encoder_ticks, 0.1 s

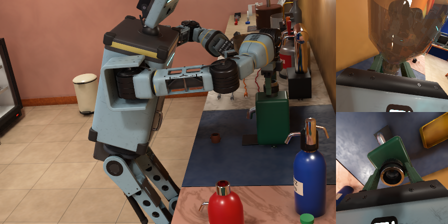R joints 110 6 -78 70 87 -101 -100, 536 2 231, -2 1 -100, 28 96 0, 67. L joints 102 78 -96 130 38 12 43, 447 162 306, 48 -88 0, -88 -48 2, 44. Torso joints 459. Base. Camera 514 -1745 889, -21 90 -38, 98 17 -13
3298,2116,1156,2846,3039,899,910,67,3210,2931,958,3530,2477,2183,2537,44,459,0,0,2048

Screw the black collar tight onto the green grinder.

3298,2116,1156,2846,3039,899,910,27,3210,2931,959,3531,2478,2183,2537,39,459,0,0,2048
